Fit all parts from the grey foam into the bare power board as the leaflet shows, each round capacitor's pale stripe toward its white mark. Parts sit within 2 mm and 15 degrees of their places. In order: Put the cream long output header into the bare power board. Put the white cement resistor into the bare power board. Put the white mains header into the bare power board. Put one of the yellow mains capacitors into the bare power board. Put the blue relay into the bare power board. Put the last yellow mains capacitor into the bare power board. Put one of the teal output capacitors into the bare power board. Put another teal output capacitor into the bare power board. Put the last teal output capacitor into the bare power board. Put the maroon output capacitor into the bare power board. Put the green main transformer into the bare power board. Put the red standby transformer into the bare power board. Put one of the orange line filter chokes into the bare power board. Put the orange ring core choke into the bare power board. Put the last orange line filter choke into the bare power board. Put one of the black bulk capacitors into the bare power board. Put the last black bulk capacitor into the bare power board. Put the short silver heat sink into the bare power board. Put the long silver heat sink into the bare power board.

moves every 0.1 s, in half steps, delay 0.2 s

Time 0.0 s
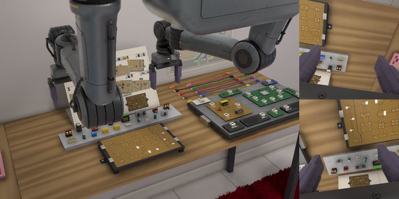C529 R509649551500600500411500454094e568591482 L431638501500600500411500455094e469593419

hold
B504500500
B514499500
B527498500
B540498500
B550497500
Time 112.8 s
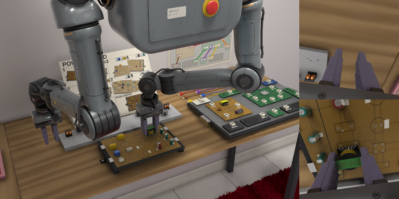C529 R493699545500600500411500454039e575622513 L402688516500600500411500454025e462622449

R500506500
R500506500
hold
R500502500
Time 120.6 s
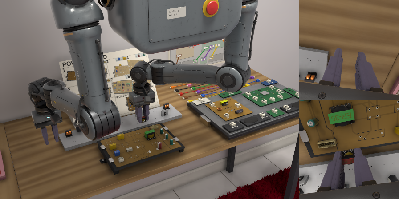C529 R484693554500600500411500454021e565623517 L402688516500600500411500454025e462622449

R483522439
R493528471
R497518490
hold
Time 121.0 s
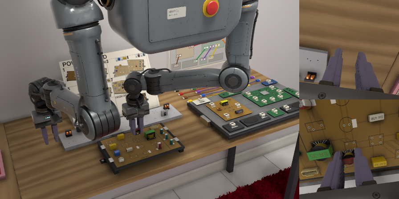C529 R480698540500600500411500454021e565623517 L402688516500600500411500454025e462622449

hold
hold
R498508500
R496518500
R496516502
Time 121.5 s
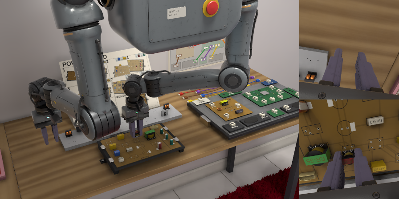C529 R480698539500600500411500454021e565623517 L402688516500600500411500454025e462622449

R498510500
R502508500
R500506500
R500504500
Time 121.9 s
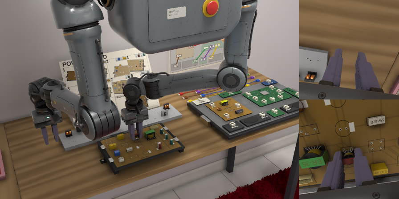C529 R479701540500600500411500454021e564623518 L402688516500600500411500454025e462622449

hold
R502502498
R502502498500502500500
R500502500
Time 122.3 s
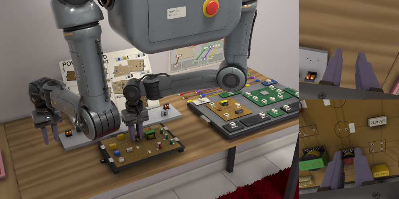C529 R479702540500600500411500454021e564623518 L402688516500600500411500454025e462622449

R498502500
hold
R500502502
R502504500
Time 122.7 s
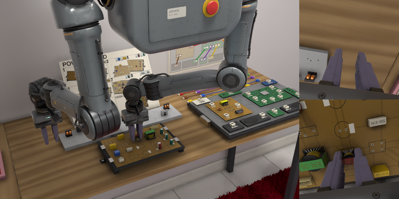C529 R479702540500600500411500455021e563623518 L402688516500600500411500454025e462622449

R500506500
R500508500
R500510500
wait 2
R502504500
R502498500
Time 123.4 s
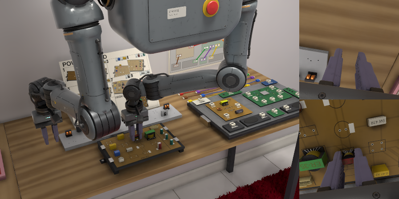C529 R479702540500600500411500455021e563623518 L402688516500600500411500454025e462622449

hold
hold
R500502500
hold
hold
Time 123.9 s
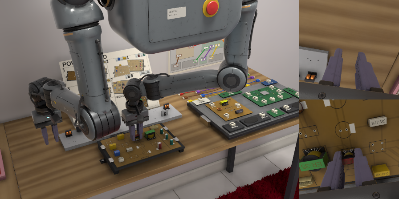C529 R479702540500600500411500455021e564623518 L402688516500600500411500454025e462622449

hold
R498502502
R500502502
hold
R502500500
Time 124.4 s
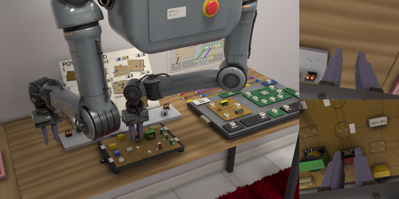C529 R479703540500600500411500455021e564623518 L402688516500600500411500454025e462622449

hold
R500502498
R500506498
R500506500
hold
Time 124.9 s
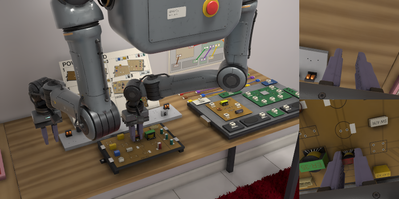C529 R479703540500600500411500455021e564623518 L402688516500600500411500454025e462622449

hold
hold
R500500500500500500518
hold
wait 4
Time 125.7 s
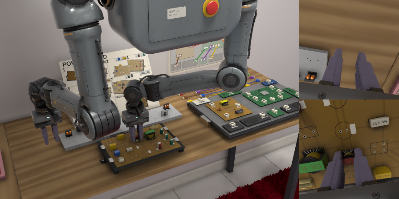C529 R479704540500600500411500455021e564623518 L402688516500600500411500454025e462622449

hold
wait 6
R500496500
R500488500 L501502512500500500513
R500478500 L504506534
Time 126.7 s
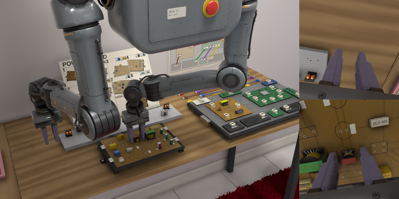C529 R479704540500600500411500455039e564623518 L402688516500600500411500454025e462622449

R502458502 L507512560
R507432507 L509516578
R522430520 L510518587
R549448539 L512518591
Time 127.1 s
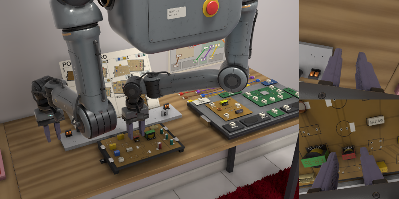C529 R480696540500600500411500455039e566623516 L403690525500600500411500454039e456623456

R568472555 L514516589
R579490560 L511516583
R581498563 L507512568
R581500563 L507508547
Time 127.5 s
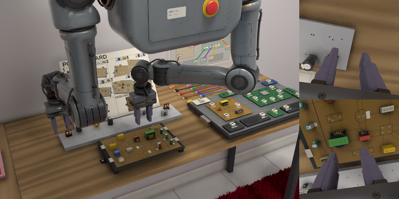C529 R491686549500600500411500455039e574622509 L406694545500600500411500454038e450622470

R581502563 L505506528
R581502563 L501502510
R579500564
R579500562
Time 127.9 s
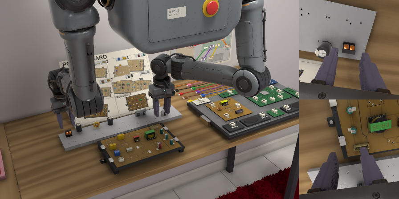C529 R507686561500600500411499455039e575621503 L407696554500600500411500454038e448621476

R581500563
R581500563
R579500562
R575500562502498498500
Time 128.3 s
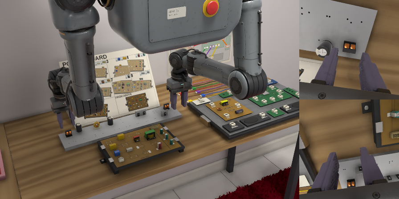C529 R528686577499600500411499455039e568621498 L407696554500600500411500454038e448621476

R562504550
R540512532500500500500
R518514514
R507506505
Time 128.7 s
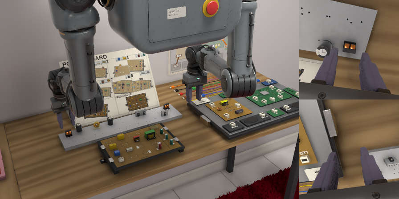C529 R542686588500600500411500454039e565622502 L407696554500600500411500454038e448621476

R502500502
R500500500
hold
L500512500500502500500
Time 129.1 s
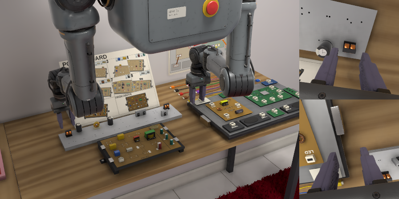C529 R545688590500600500411500454039e564622503 L407696554500600500411500454038e448621476

L500530500
L500536500
L502530500
L500516500
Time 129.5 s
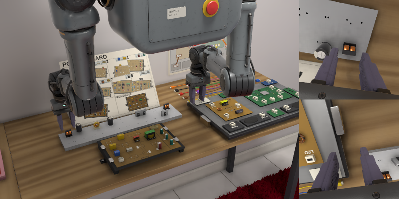C529 R544688589500600500411500454039e564622503 L407700554500600500411500455038e448621478

L500506500
hold
hold
L500500502500500500462
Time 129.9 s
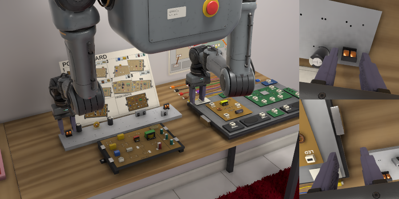C529 R544688589500600500411500454039e564622503 L407703554500600500411500455038e448621479

hold
hold
hold
hold
hold
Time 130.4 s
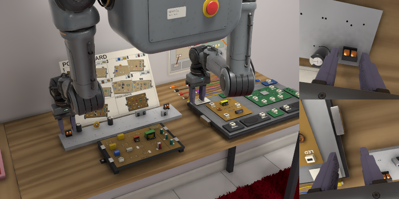C529 R544688589500600500411500454039e564622503 L407703554500600500411500455025e448621479

hold
hold
L500486498
L502472498
L517458494
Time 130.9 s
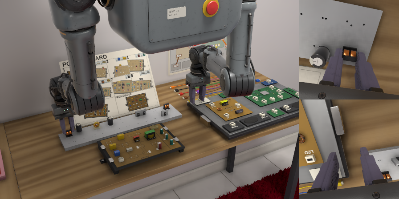C529 R544688589500600500411500454039e564622503 L407702554500600500411500455025e448621478

L537454486
L562472475
L579492467
L587500464
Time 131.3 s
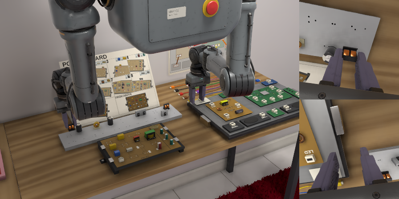C529 R544688589500600500411500454039e564622503 L415694551500600500411500455025e451622470

L587500466
L587500466
L587500466
L581502467
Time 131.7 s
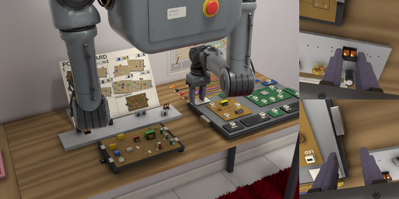C529 R544688589500600500411500454039e564622503 L434694543499600500411500455025e455623458

L573502470
L554502478
L535504488
L515502494
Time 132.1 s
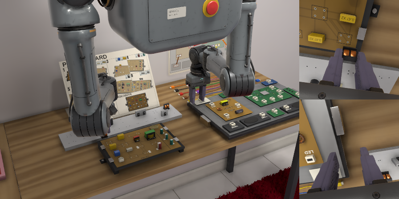C529 R545688589500600500411500454039e564622503 L450694537499600500411500455025e456622450

hold
L500500500
hold
L500502500
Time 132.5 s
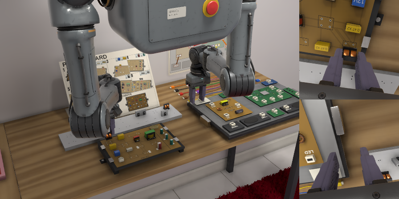C529 R544688589500600500411500454039e564622503 L452694536500600500411500455025e456622449

L500510500
L500516498
L500514498
L500512498
L500508500500498500500
